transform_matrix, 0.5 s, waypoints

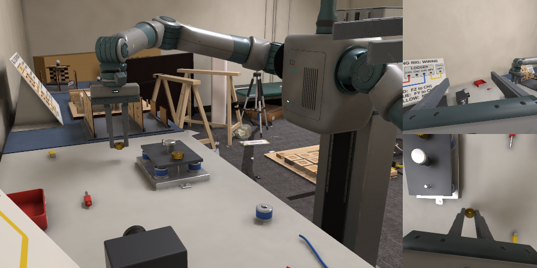R 705 -56 54, 0 0 -100, 100 -9 0, 28. L 482 569 353, 90 -42 -7, -41 -90 15, 128. Base. Camera 842 933 371, -35 -89 -29, -93 37 -1
right matrix: 0.091 0.996 0.000 0.705 0.996 -0.091 0.001 -0.056 0.001 0.000 -1.000 0.054; gripper: 0.028
left matrix: 0.128 -0.410 0.903 0.482 0.107 -0.900 -0.423 0.569 0.986 0.151 -0.071 0.353; gripper: 0.128
base: 0.000 0.000 0.000

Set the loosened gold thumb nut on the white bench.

right matrix: 0.435 0.900 -0.003 0.705 0.900 -0.435 0.000 -0.057 -0.001 -0.003 -1.000 0.018; gripper: 0.046
left matrix: 0.127 -0.410 0.903 0.482 0.106 -0.900 -0.423 0.569 0.986 0.149 -0.070 0.353
